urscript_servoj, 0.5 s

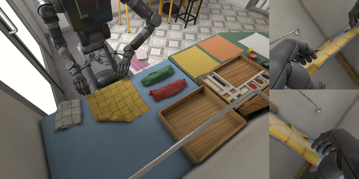R joints -26 7 0 118 -57 -3 63, 404 -230 -4, 77 0 -64, 64 0 77, 52, tips 15 13 124, 21 81 126, 4 81 125, -13 81 122, -28 84 109. L joints 37 42 -88 110 -74 -36 117, 399 3 -5, 57 -51 -64, -48 43 -77, 52, tips 15 -13 125, 21 -81 125, 4 -81 125, -12 -82 122, -27 -83 109. Torso joints 265. Base. Camera 948 -206 663, -50 28 -82, 52 85 -2
servoj([-0.4468, 0.1150, -0.0024, 2.0573, -1.0027, -0.0588, 1.1027]) # right
rq_move(116) # right
set_thumb([0.015, 0.013, 0.124]) # right
set_index([0.021, 0.081, 0.126]) # right
set_middle([0.004, 0.081, 0.125]) # right
set_ring([-0.013, 0.081, 0.122]) # right
set_little([-0.028, 0.084, 0.109]) # right
servoj([0.6409, 0.7399, -1.5416, 1.9130, -1.2914, -0.6341, 2.0402]) # left
rq_move(116) # left
set_thumb([0.015, -0.013, 0.125]) # left
set_index([0.021, -0.081, 0.125]) # left
set_middle([0.004, -0.081, 0.125]) # left
set_ring([-0.012, -0.082, 0.122]) # left
set_little([-0.027, -0.083, 0.109]) # left
set_torso([0.265])
set_base([0.000, 0.000, 0.0000])

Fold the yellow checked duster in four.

servoj([-0.4089, 0.1397, -0.0199, 2.0348, -0.9862, -0.0859, 1.1031]) # right
set_index([0.021, 0.080, 0.126]) # right
set_middle([0.004, 0.080, 0.125]) # right
servoj([0.6523, 0.7291, -1.5297, 1.8859, -1.2926, -0.6174, 2.0592]) # left
